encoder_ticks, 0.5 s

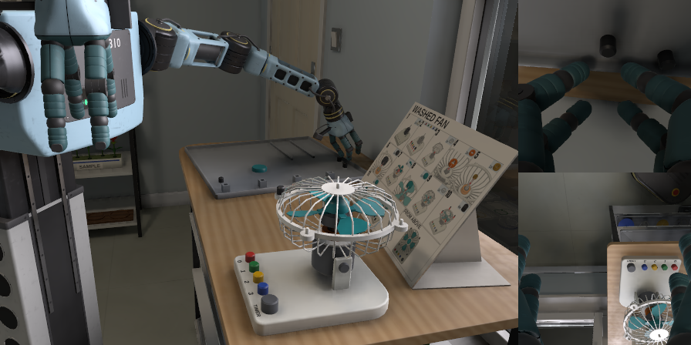R joints -14 111 45 121 -57 102 101, 343 -289 371, 0 0 -100, -57 82 0, 112, tips 19 -66 131, 19 66 131, -19 66 131, -19 -66 131. L joints 67 79 -93 54 -90 41 116, 456 723 56, 33 32 -89, -71 70 -1, 23, tips 18 20 131, 19 -19 131, -19 -19 131, -19 19 131. Torso joints 734. Base. Camera 676 -653 483, -34 88 -34, 93 36 1
1886,3311,2556,3427,1404,3212,3196,112,19,-66,131,19,66,131,-19,66,131,-19,-66,131,2808,2944,987,2663,1026,2510,3367,23,18,20,131,19,-19,131,-19,-19,131,-19,19,131,734,0,0,2048

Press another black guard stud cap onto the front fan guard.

1886,3312,2556,3426,1405,3212,3196,112,19,-66,131,19,66,131,-19,66,131,-19,-66,131,2857,2919,904,2633,1035,2493,3401,23,18,20,131,19,-20,131,-19,-19,131,-19,19,131,734,0,0,2048
